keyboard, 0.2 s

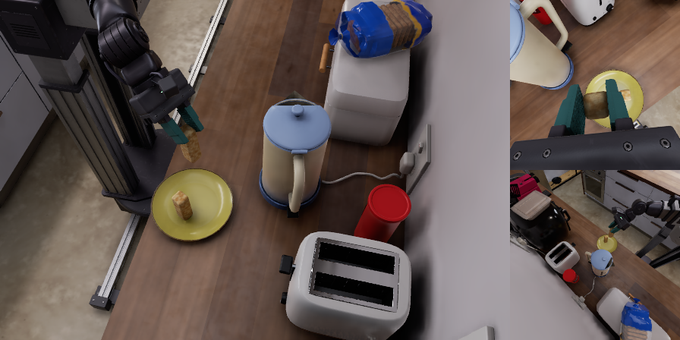R -126 620 471, 52 72 -46, -66 0 -75, 28. Base. Camera 878, 0 85 53, 100 0 0

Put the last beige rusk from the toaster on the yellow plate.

> f22 x3
